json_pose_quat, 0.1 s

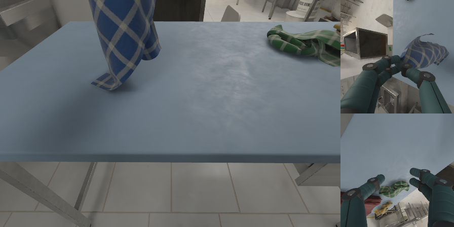R 453 -246 1003, 47 0 -88, 61 73 32, 50, tips 0 -34 145, 12 33 146, -12 33 147. L 554 104 1270, 65 -24 -72, -73 3 -68, 0, tips 0 5 144, 12 -2 146, -12 0 145. Base. Head 0 45. Camera 190 0 1048, 71 0 -70, 0 -100 0
{"right": {"position": [0.453, -0.246, 1.003], "rotation": [0.224, 0.358, 0.902, 0.089], "gripper": 0.050, "thumb": [0.000, -0.034, 0.145], "index": [0.012, 0.033, 0.146], "middle": [-0.012, 0.033, 0.147]}, "left": {"position": [0.554, 0.104, 1.270], "rotation": [0.180, -0.614, 0.695, -0.328], "gripper": 0.000, "thumb": [0.000, 0.005, 0.144], "index": [0.012, -0.002, 0.146], "middle": [-0.012, 0.000, 0.145]}, "base": [0.000, 0.000, 0.000], "head": [-0.002, 0.780]}

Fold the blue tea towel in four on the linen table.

{"right": {"position": [0.452, -0.253, 1.003], "rotation": [0.229, 0.380, 0.891, 0.100], "gripper": 0.051}, "left": {"position": [0.555, 0.085, 1.287], "rotation": [0.173, -0.636, 0.654, -0.372], "thumb": [0.000, -0.017, 0.131], "index": [0.012, 0.016, 0.136], "middle": [-0.012, 0.016, 0.136]}}
